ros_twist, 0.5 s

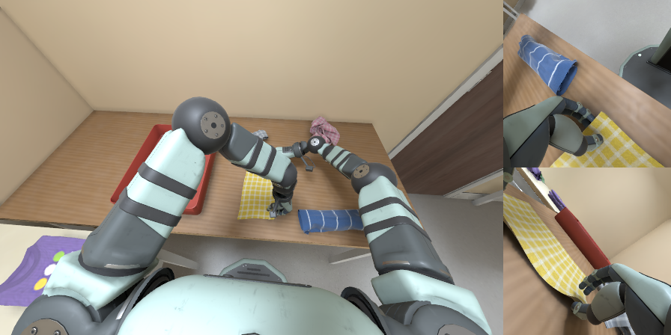R 581 -51 23, 0 38 -93, -2 93 38, 22, tips 12 22 104, 20 56 106, 6 56 106, -8 34 56. L 362 -55 22, 0 53 -85, -1 85 53, 21, tips 12 -23 104, 20 -56 105, 5 -56 105, -8 -34 55. Base. Head 5 55. Camera 127 5 638, 57 5 -82, 9 -100 0

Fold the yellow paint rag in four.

right_twist: {linear: {x: -0.001, y: -0.009, z: 0.005}, angular: {x: 0.00, y: 0.00, z: 0.00}}
right_gripper: {position: 0.020}
right_thumb: {thumb_x: 0.001, thumb_y: 0.003, thumb_z: 0.000}
right_index: {index_x: 0.000, index_y: 0.000, index_z: 0.000}
right_middle: {middle_x: 0.000, middle_y: 0.000, middle_z: 0.000}
right_ring: {ring_x: 0.000, ring_y: 0.000, ring_z: 0.000}
left_twist: {linear: {x: 0.002, y: -0.009, z: 0.005}, angular: {x: 0.00, y: 0.00, z: 0.00}}
left_gripper: {position: 0.020}
left_thumb: {thumb_x: 0.000, thumb_y: 0.000, thumb_z: 0.000}
left_index: {index_x: 0.000, index_y: 0.000, index_z: 0.000}
left_middle: {middle_x: 0.000, middle_y: 0.000, middle_z: 0.000}
left_ring: {ring_x: 0.000, ring_y: 0.000, ring_z: 0.000}
cmd_vel: {linear: {x: 0.000, y: 0.000}, angular: {z: 0.000}}
head: {pan: 0.00, tilt: 0.00}
